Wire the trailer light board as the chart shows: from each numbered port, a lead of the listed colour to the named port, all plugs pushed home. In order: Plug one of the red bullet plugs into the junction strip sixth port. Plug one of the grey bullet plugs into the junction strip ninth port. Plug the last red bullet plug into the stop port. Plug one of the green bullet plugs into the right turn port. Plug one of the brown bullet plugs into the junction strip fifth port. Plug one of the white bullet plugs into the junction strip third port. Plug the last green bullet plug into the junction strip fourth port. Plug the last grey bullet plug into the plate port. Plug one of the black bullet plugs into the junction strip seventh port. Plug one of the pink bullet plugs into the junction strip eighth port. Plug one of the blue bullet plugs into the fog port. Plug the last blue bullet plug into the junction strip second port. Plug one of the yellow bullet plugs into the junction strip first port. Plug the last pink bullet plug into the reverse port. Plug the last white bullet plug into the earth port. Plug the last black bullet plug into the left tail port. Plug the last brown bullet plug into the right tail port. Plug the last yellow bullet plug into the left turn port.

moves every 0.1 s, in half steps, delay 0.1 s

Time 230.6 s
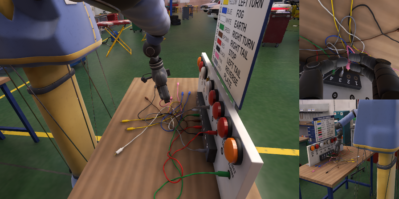C532 R509607418522598503492499600002t500485659i515507659m485512662e483487317

R478504391503532501500e397496412
R482508412500518500500e412496429
R488510436
R494510467
R497510486
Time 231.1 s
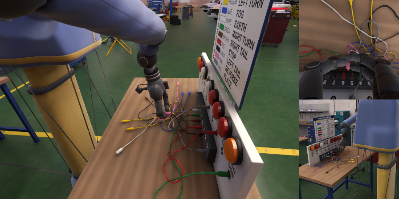C532 R504610394522598500513497599002t500485659i515507659m485512662e459487297

R502506490
R505504484500502500500
R506508474
R512512467
R516514462
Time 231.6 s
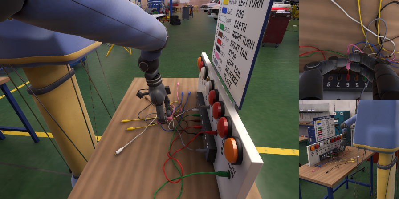C532 R506612389521598500513497599002t500485659i515507659m485512662e455487295

R522516461
R526516464
R527516465e477502487
R530516466e480502488
R530516468e486500491
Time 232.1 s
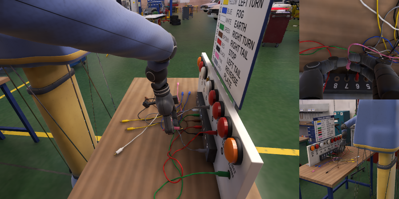C532 R513617378521598500513497599002t500485659i515507659m485512662e448488291

R531514470
R534514470
R535514472
R534514475
R531510477
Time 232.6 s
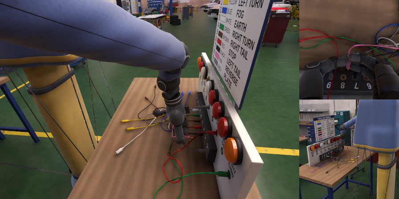C532 R522622370521598500513497599002t500485659i515507659m485512662e447489291

R525506482
R515502490
R505500497499500498500
hold
R498496501
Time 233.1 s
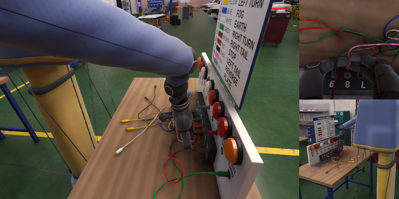C532 R527624366522598500513497599002t500485659i515507659m485512662e447490291

hold
hold
hold
R504496503499500498500
R510496502
R513494500
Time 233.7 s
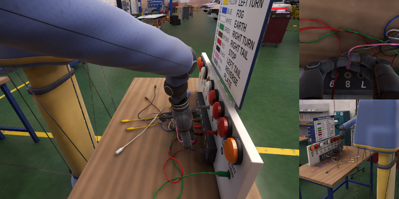C532 R527624366522598500513497599002t500485659i515507659m485512662e447490291

R515494499
R513494500
R509498500
R507500501e502498499
R507500501e506498503
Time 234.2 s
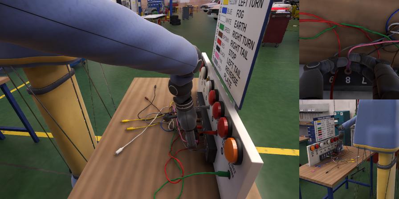C532 R531624365522597499513497599002t500485659i515507659m485512662e449490292

R507498501
R507498501
hold
hold
hold
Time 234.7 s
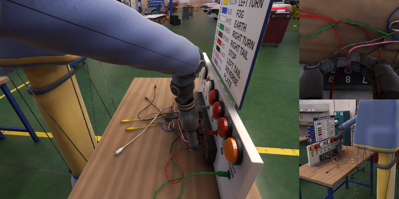C532 R532624365522597500513497599002t500485659i515507659m485513662e450490292

R504496500t500514492i500493496m500485492
R507496501t500520487i500488492m500480488
Rt500521486i500487492m500479488
R507496501m500478487
Rt500521485i500487492
R505496502
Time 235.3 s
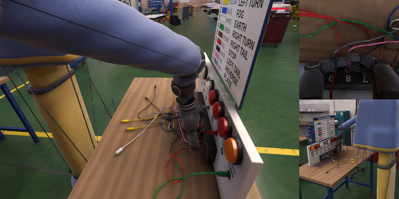C532 R533624365522597500513497599001t500486660i515506659m485513662e451490293

R510496502
R513496500
R516496500
R519498501
R521496500
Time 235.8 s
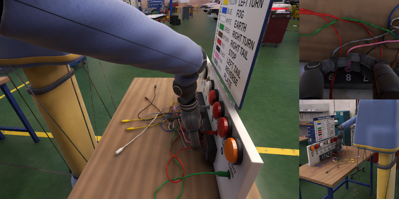C532 R534624365522598499513498599001t500486659i515505659m485513663e452490293

R522496499501500497500
R518498500
hold
R513500500t500514490i500494495m500484490
R510500502t500502496i500506499m500497495
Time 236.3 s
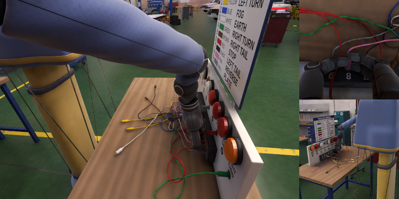C532 R535624365523597499514498599001t500486659i515505659m485513663e452490293

R507500501t500493499i500514501m500507497
R505498502t500491500i500515502m500508498
Rt500489501i500514503m500509499
R496498500t500490502i500507501m500504500
R487496500t500492502i500501500m500501500
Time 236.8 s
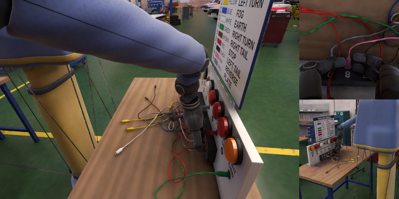C532 R537623365523597499514498599020t500479657i515522660m485521660e452490294

R479492502t500495502
R476484506
R478480505t500502500
R485482506t500504499
R491488505
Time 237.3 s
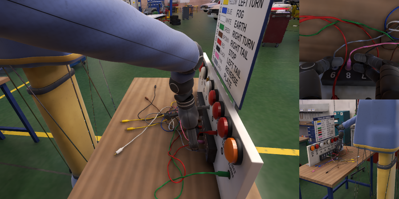C532 R532621365523597500513497599025t500474659i515522660m485521660e449489291

hold
Rt500501500
Rt500501500
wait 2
R493494504e500494500
R484490504
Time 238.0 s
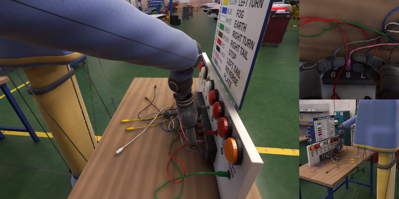C532 R531620365523597500513497599022t500477659i515522660m485521660e448488291

R465482507
R442470511
R417448515500496500500
R409436526500490500500e446472472
R440446566501486502500e501478497
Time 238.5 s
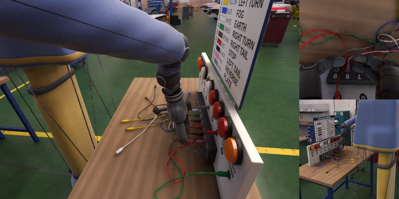C532 R520614367524597500512497599022t500477658i515522660m485521660e441485287

R485466608504482503500e559496530
R521488629504480503500e595510551
R536498631504480503500e604514563
R538504627503480501500e602516568
R539504624503480501500e597518571
